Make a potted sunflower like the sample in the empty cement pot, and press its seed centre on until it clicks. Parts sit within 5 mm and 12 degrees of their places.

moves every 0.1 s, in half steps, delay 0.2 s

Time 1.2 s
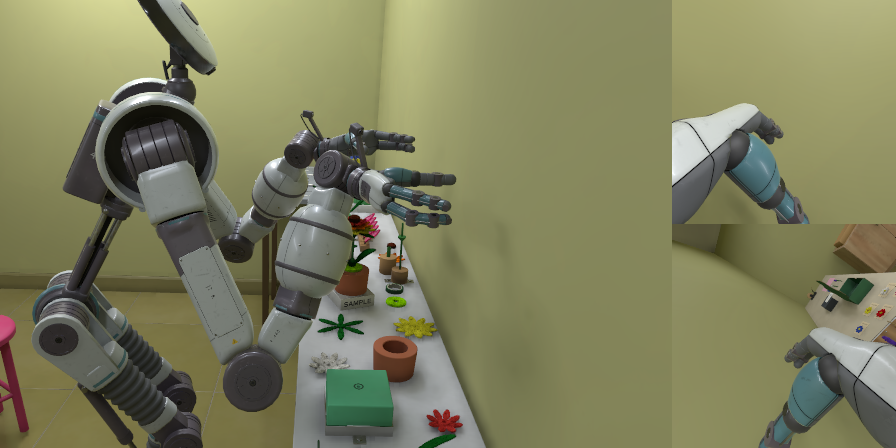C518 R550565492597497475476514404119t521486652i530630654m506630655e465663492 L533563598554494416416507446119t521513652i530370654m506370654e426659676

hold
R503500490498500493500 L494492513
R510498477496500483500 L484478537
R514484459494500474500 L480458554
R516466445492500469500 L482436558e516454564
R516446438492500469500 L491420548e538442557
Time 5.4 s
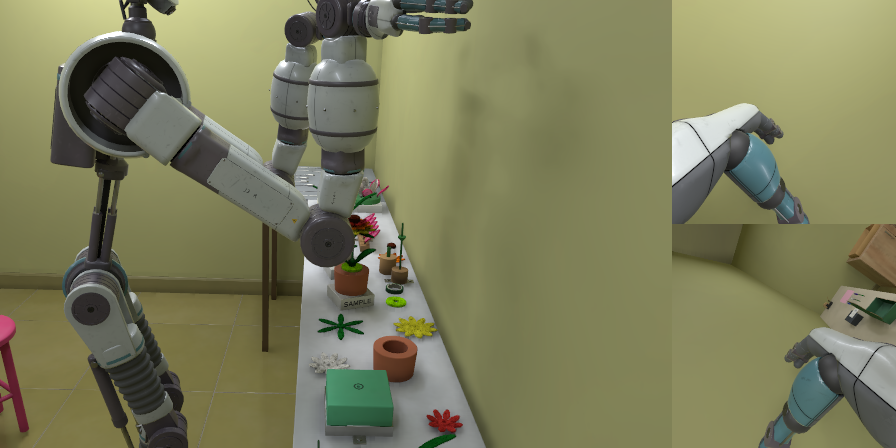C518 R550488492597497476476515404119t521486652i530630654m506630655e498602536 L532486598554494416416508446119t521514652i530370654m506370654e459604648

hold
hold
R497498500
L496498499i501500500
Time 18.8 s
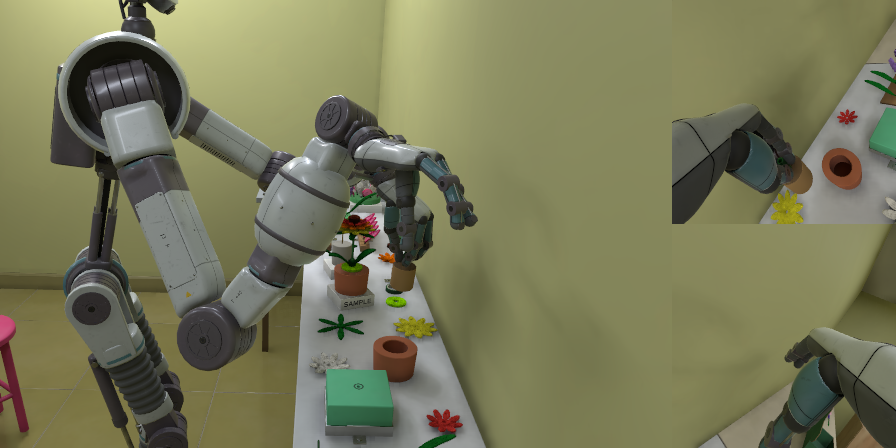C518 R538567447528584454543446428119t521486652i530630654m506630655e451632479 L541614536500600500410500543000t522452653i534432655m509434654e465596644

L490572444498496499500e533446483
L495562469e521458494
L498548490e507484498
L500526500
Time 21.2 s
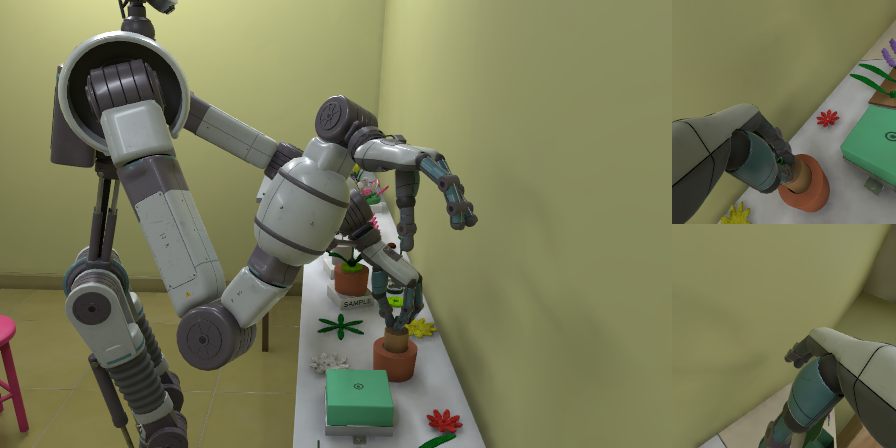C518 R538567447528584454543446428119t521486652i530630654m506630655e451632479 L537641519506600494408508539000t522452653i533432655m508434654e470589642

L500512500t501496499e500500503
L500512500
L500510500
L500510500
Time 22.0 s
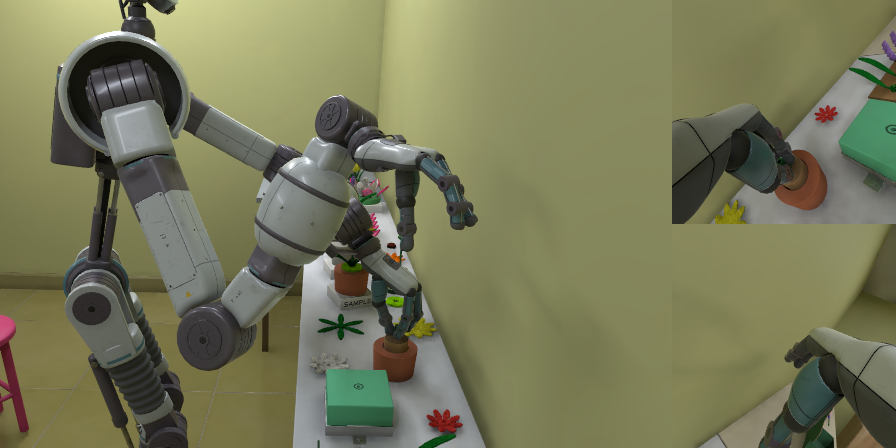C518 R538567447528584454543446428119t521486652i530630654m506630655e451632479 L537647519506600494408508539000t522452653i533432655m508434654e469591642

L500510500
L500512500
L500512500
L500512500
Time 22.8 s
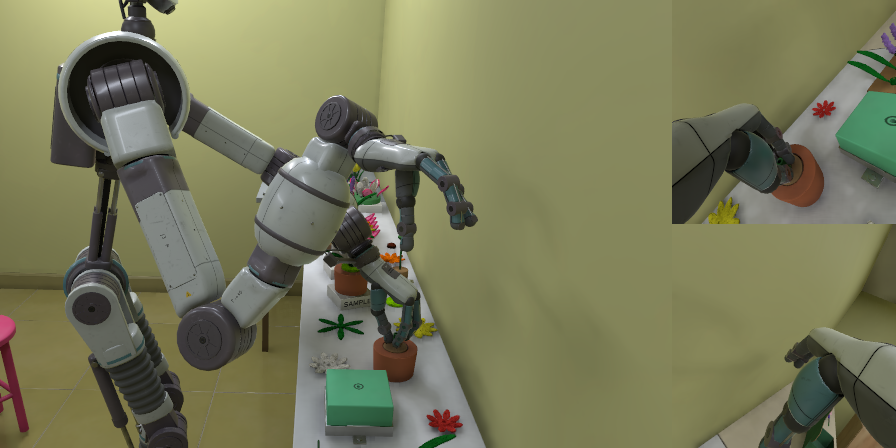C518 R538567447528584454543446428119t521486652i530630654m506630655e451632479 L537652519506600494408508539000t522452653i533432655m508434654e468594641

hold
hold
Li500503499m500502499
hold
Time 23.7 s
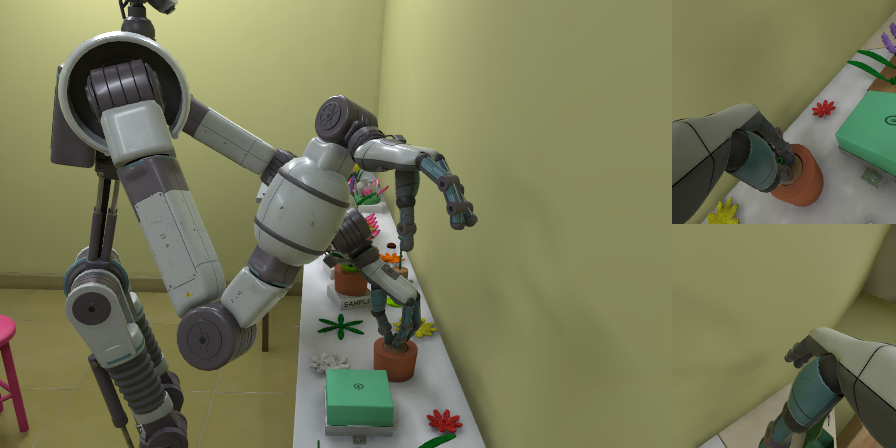C518 R538567447528584454543446428119t521486652i530630654m506630655e451632479 L537652519506600494408508539000t521452653i534432654m508434654e467594641

Li501488500m500487500
Li499493499m500493500
Lt500505501i500497500m500497501
Lt500505501
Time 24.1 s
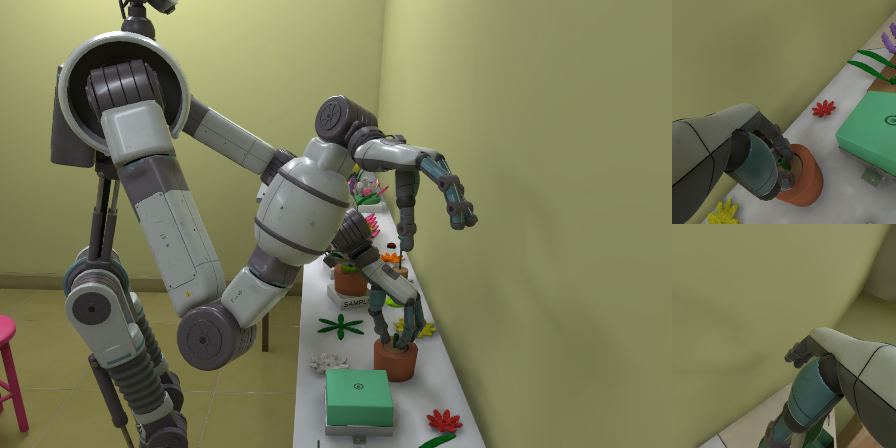C518 R538567447528584454543446428119t521486652i530630654m506630655e451632479 L537652519506600494408508539017t521461653i534423655m509423654e467594641

Lt500505501
Lt500506501m500501500
hold
Lt501507501
hold
Lt501507502
hold
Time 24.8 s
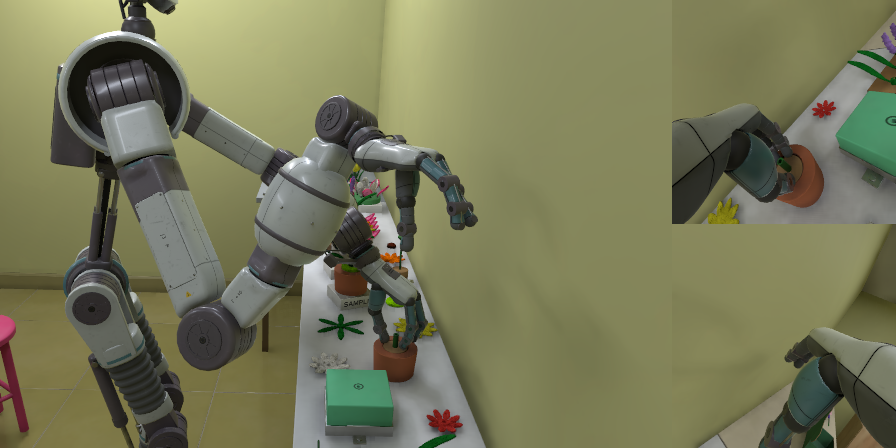C518 R538567447528584454543446428119t521486652i530630654m506630655e451632479 L537652519506600494408508539024t521463653i534419655m509419655e467594641

hold
Ri501500500 Lt500506501
Ri502500500m501500500 Lt500507501
Ri503500500m502500500
Rm503500500
hold
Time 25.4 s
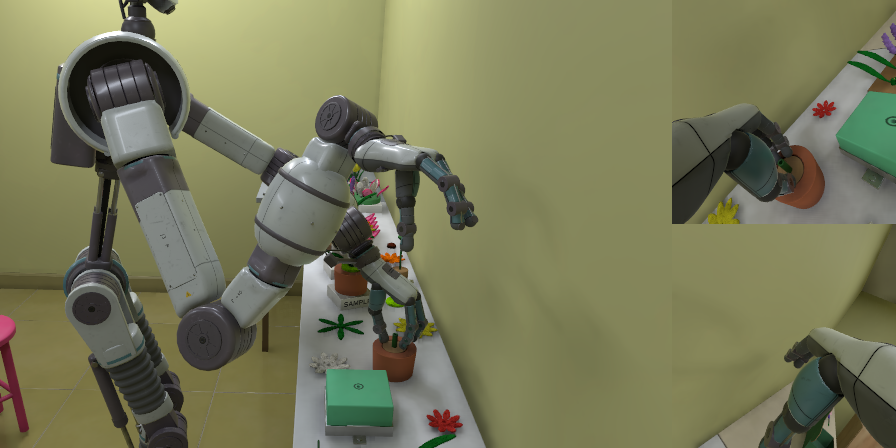C518 R538567447528584454543446428119t521486652i531629654m506630655e451632479 L537652519506600494408508539026t522465653i534419655m509419655e468594641

Ri501500500
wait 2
L499474502
L498446506498500499500
L492426528497502495500t500499500
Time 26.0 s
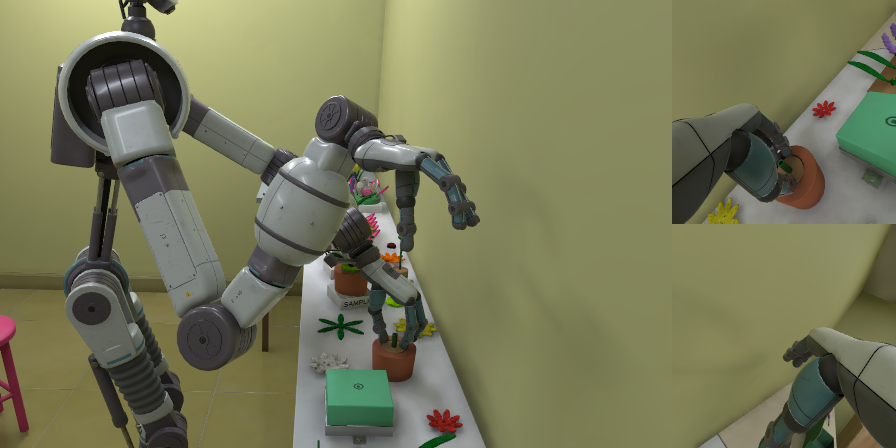C518 R538567447528584454543446428119t521486652i534629654m509630655e451632479 L537652519506600494408508539026t521465653i534419655m509419655e468594641

L484430555498502493500t500495499e498472570
L480430575497502492500e491472590
L478434584495504490500e482474598
L477440588495504490500e474478601
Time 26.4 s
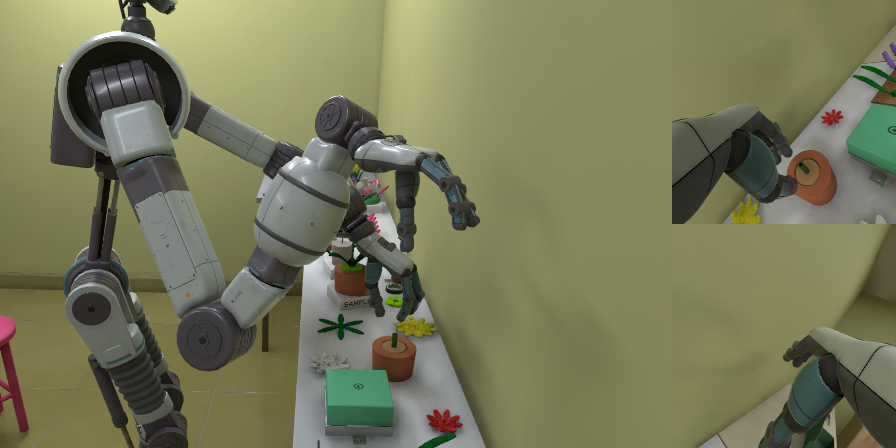C518 R538567447528584454543446428119t521486652i534629654m509630655e451632479 L535636526510599492409512539029t522468654i534419655m509419655e468590649

L476438590495504490500e469476600
L474438589497504492500e462476599
L473440590496504489500e456474597
L472440592496504489500e451472597
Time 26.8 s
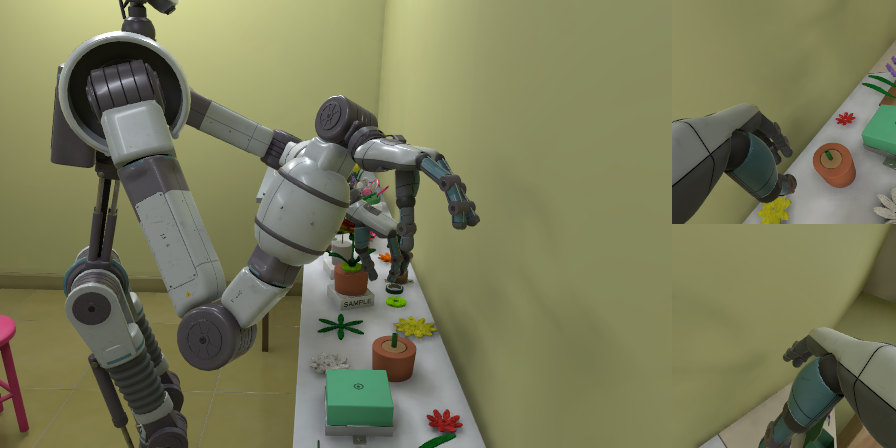C518 R538567447528584454543446428119t521486652i534629654m509630655e451632479 L530623544517598488411521541027t522466653i534419655m509419655e463585671

L469446592495504490500e444474597
L467448590493506489500e437474596
L466448592495506488500e428472596
L465452594495504488500e419474594
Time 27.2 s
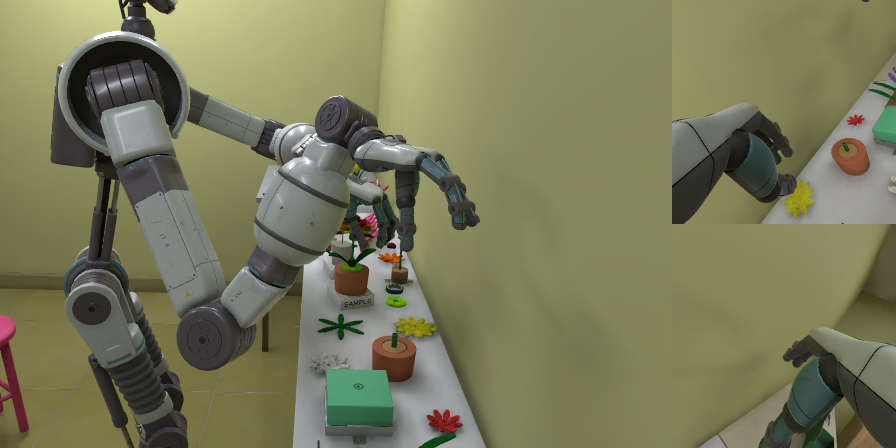C518 R538567447528584454543446428119t521486652i534629654m509630655e451632479 L525612561524596484414529543027t522466653i534419655m509419655e453580691

L462454594495504488500e411472592
L458460595495506488500e399472590
L456466597493506486500e389472587
L454472597492504488500e380470582
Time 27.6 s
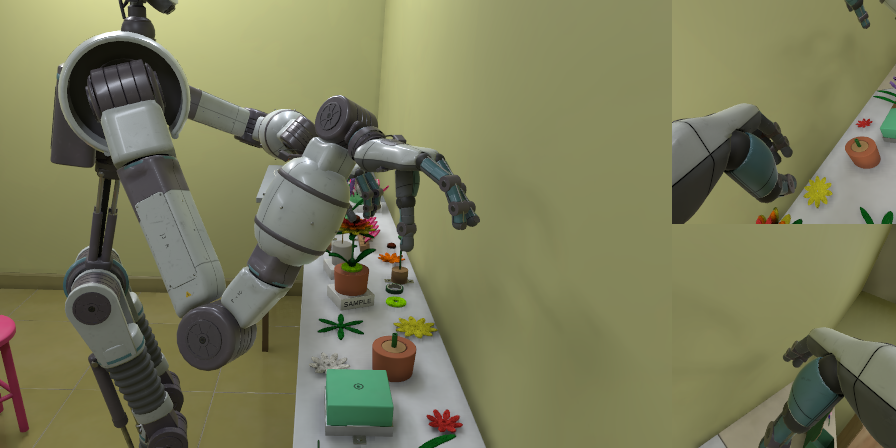C518 R538567447528584454543446428119t521486652i534629654m509630655e451632479 L517600583534592479420540545027t522466653i534419655m509419655e436574711

L454476597493504489500e375468572
L456482591496504489500e376464562
L458490583495504490500e383464550
L467492564497504492500
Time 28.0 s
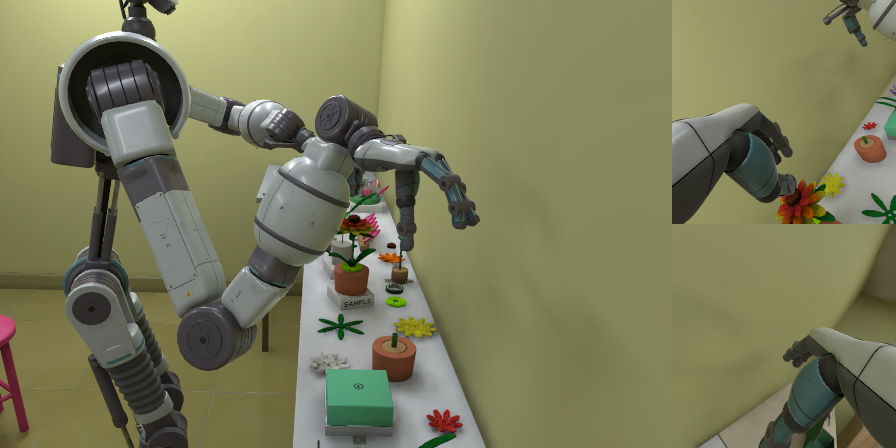C518 R538567447529584454543446428119t521486652i534629654m509630655e451632479 L508594603542587473426550545027t522466653i534419655m509419655e411568728

L477496546497502495500
L490498523
hold
hold
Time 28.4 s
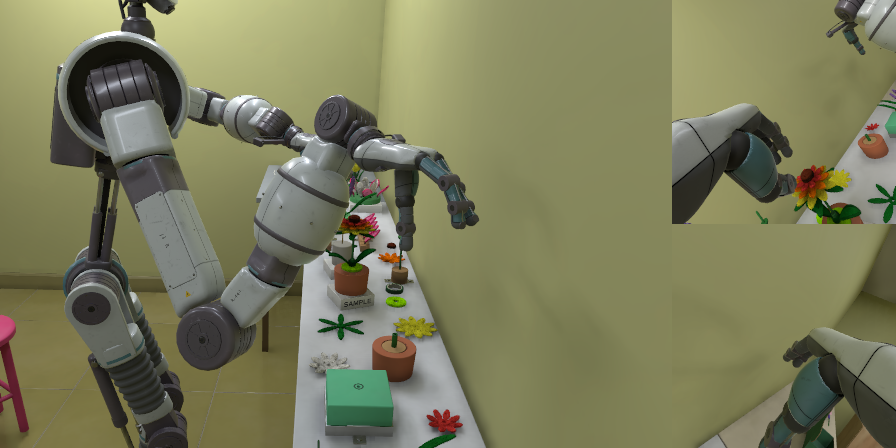C518 R538567447528584454543446428119t521486652i534629654m509630655e451632479 L502592615546584471430555545027t522466653i534419655m509419655e391562737

L501500498
hold
R500498500
R500494497498502496500
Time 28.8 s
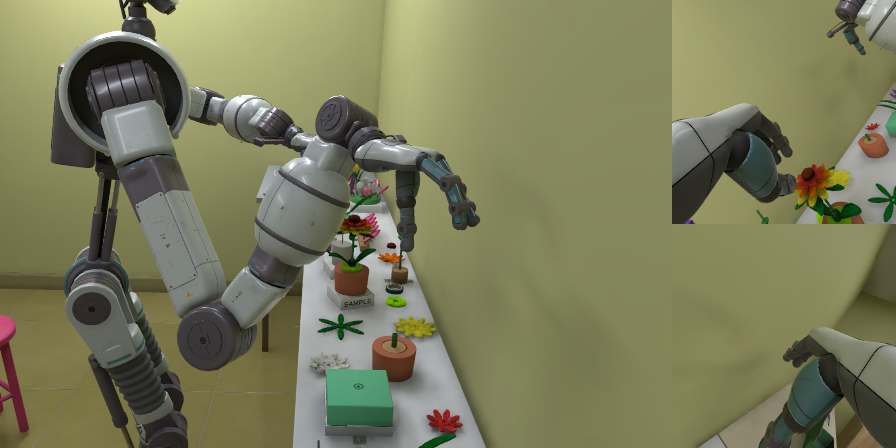C518 R538567447528584454543446428119t521486652i534629654m509630655e451632479 L502592616546584470430555545027t522466653i534419655m509419655e389562737

R502490494495504490500e492500491 L500500500
R504486493493506486500e487500484
R505478488492506482500e483498480
R503470487491506477500e480498477
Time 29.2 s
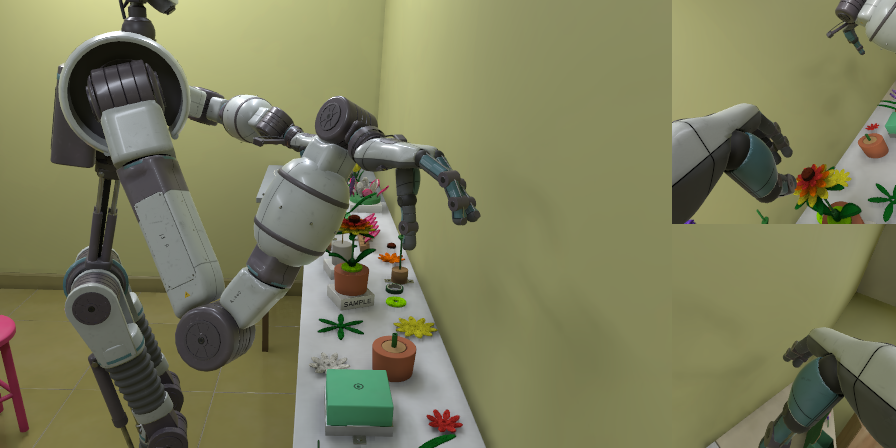C518 R539566446531582451539442428119t521486652i534629654m509630654e450632479 L501592616546584470430555545027t522466653i534419655m509419655e389561737

R505464488488508471500e477498472
R505460491485506469500e474498469
R507452495482504463500e472496465
R507446501481500460500e467494461
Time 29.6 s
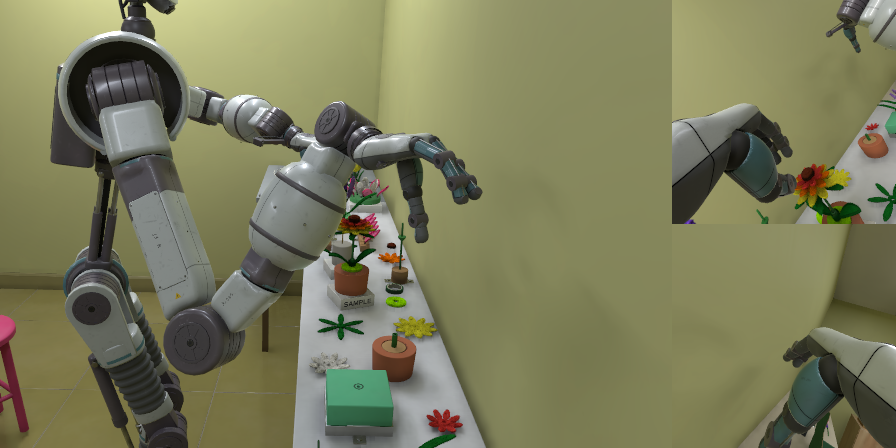C518 R540559444542571443524431432119t521486652i534629654m509630654e446631474 L501592616546584470430555545027t522466653i534419655m509419655e389561737

R508444509478496458500e464490459
R508438518475492455500e461488456
R508440531475486455500e459486452
R509440545475480455500e459482452
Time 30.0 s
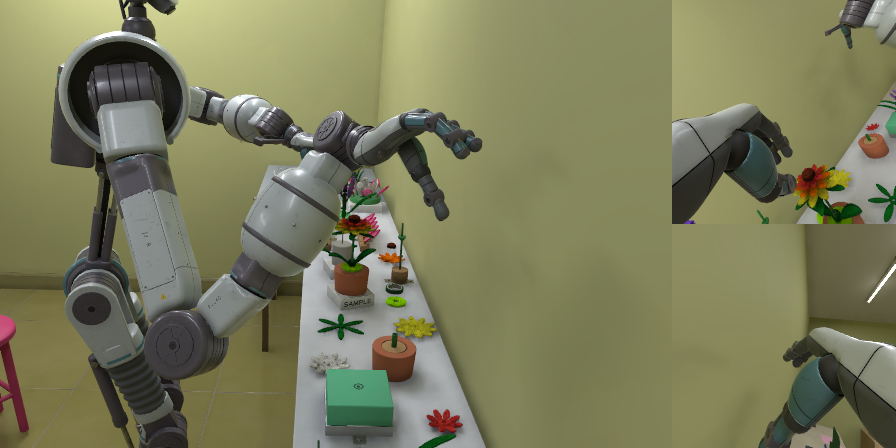C518 R543546444560547435502418443119t521486652i534629654m509630654e440630466 L502592616546584470430555545027t522466653i534419655m509419655e389561737

R507440559474474454500e459480452
R509448573473466458500e458478451
R508460586472458462500e458476448
R505468599473452467500e460472448
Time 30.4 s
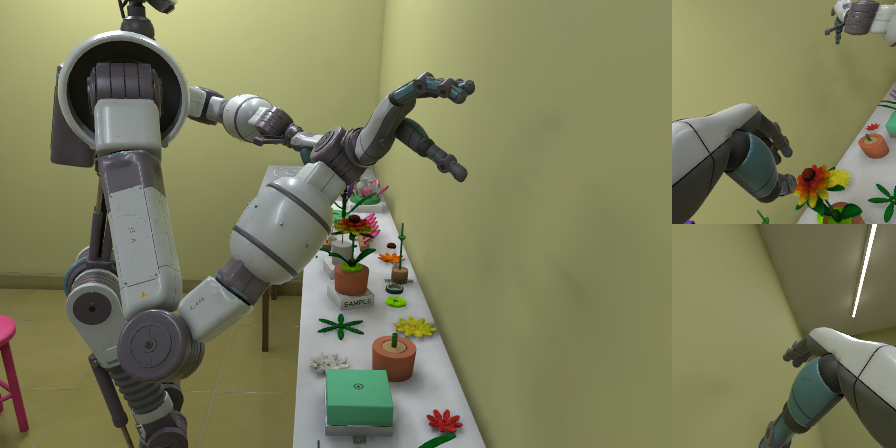C518 R545531455579512440481412457119t521486652i534629654m509630654e433626456 L502592616546584470430555545027t522466653i534419655m509419655e389561737

R501482609475448471500e461470451
R499494618477444478500e464464450
R497508626475440486500e466458447
R492522633472438492500e471450441
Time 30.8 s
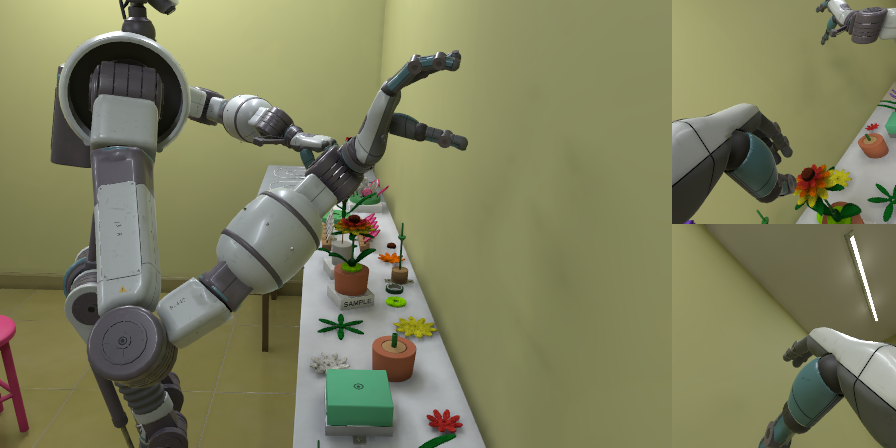C518 R547524477594483471474410466119t521486652i534629654m509630654e425621446 L502592616546584470430555545027t522466653i534419655m509419655e389562737

R485538637470436498500e477440438
R480554638469438505500e482434438
R473570633468440512500
R470582622472442518500
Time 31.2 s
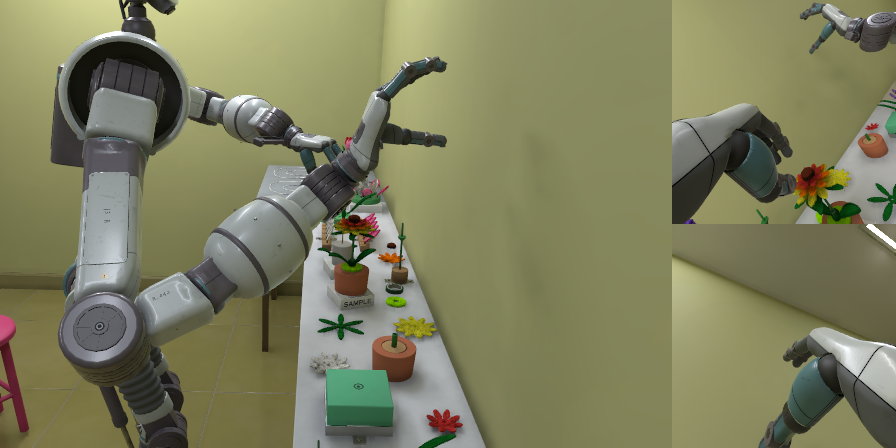C518 R544530508596478518483405475119t521486652i534629654m509630654e419611435 L501592616546584470430555545027t522466653i534419655m509419655e389562737

R466590608473446522500e495434454
R462594594475452526500e498438459
R461594580475456529500e500440463
R460592566478462529500e505442467
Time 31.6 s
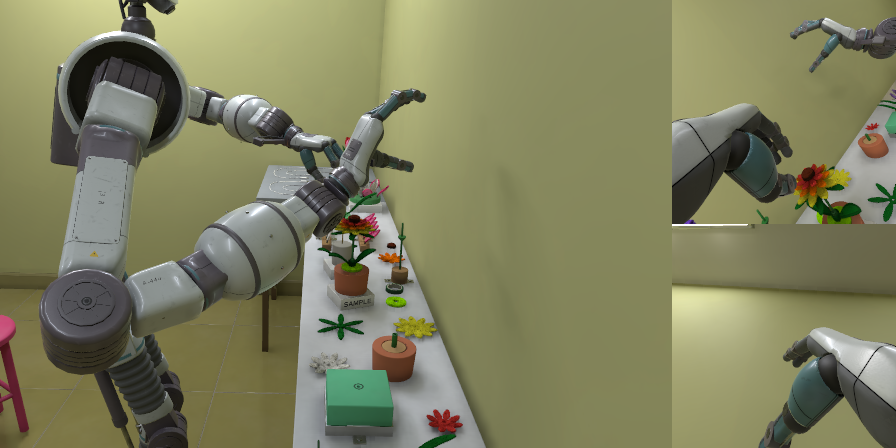C518 R537548534583498556503400491119t521486652i534629654m509630655e417598424 L502592616546584470430555545027t522466653i534419655m509419655e389561737

R461582551481468526500e506446471
R465578541484474525500e505456475
R468564531486480522500e508460481
R472552523487484518500e506466484
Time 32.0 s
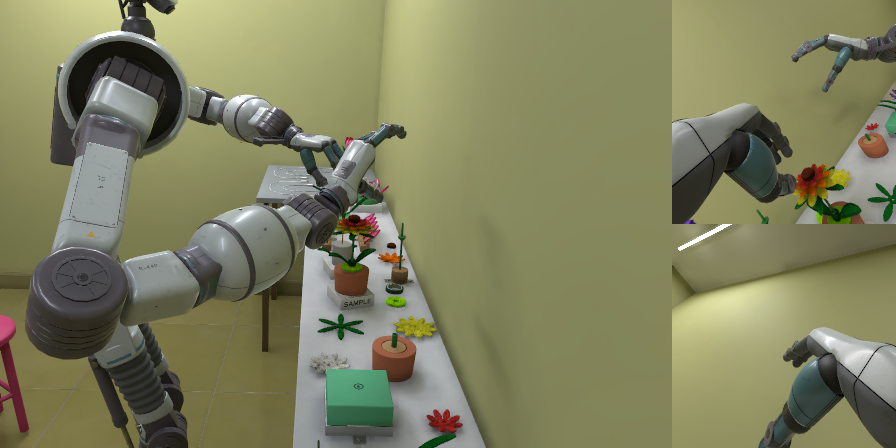C518 R528568548564522573522403509119t521486652i534629654m509630655e417588418 L501592616546584470430555545027t522466653i534419655m509419655e389561737

R479540516490488515500e506474490
R487526510494492510500e505480491
R493516505e505486494
R499502502499498502500e503494497 L500498500
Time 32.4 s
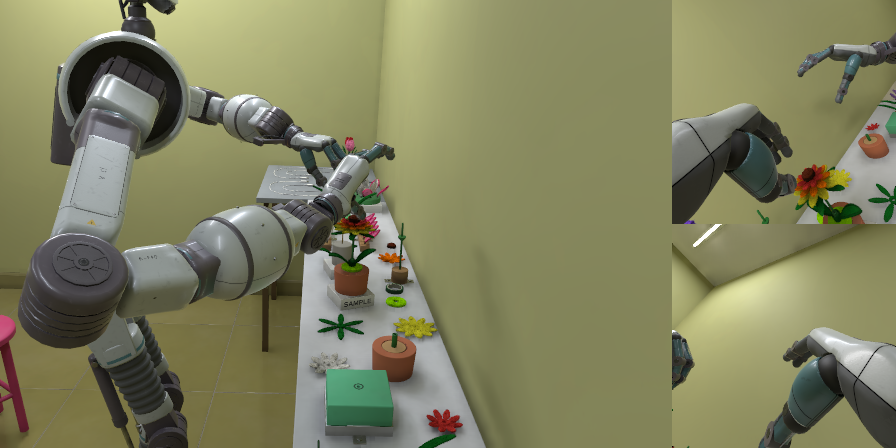C518 R522579553553535577533408519119t521486652i534629654m509630655e418582415 L501592616546584470430555545027t522466653i534419655m509419655e389561737

Re498500499
R500500500
hold
R503506508496498502500t500502501i500494501m500497500
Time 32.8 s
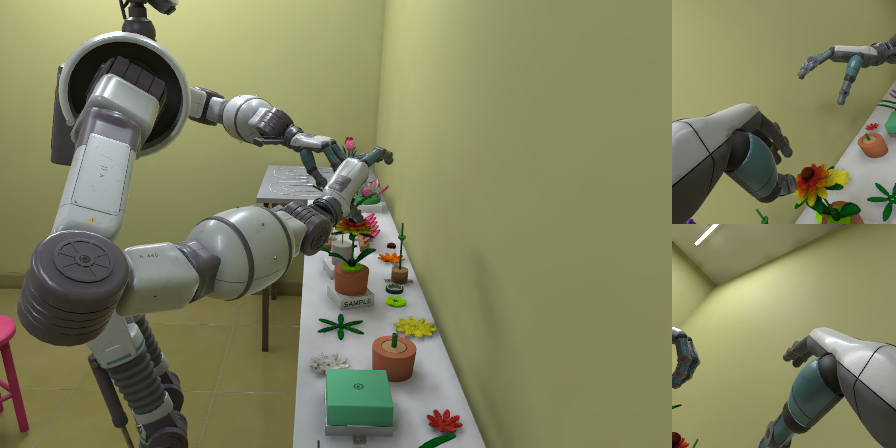C518 R522580553552536578534408520119t521486652i534629654m509630655e418581415 L501592616546584470430555545027t522466653i534419655m509419655e389562737

R515514529487492502500t500506501i500491501m500494500
R528522545479488503500t500509501i500489500m500491500
R532528549476488503500t500511501i500490500m500489500
R531530547478488505500t500511501i500490500m500489500
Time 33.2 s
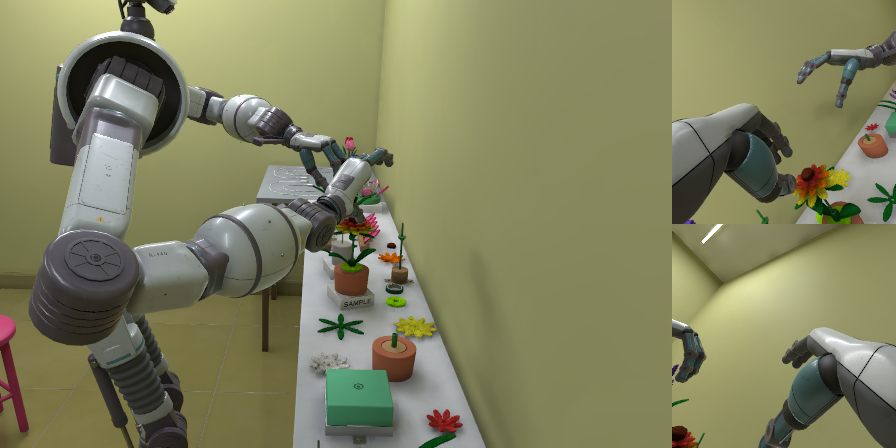C518 R523582557548541577534410527114t522489652i534622655m509626654e422581415 L501592616546584470430555545027t522466653i534419655m509419655e389561737

R526526546479488503500i500490500m500489500
R525524542479488503500i500489500m500489500
R524524539482488503500t500501498i500495500m500489500
R526524538482490503500t500505499i500496500m500495500
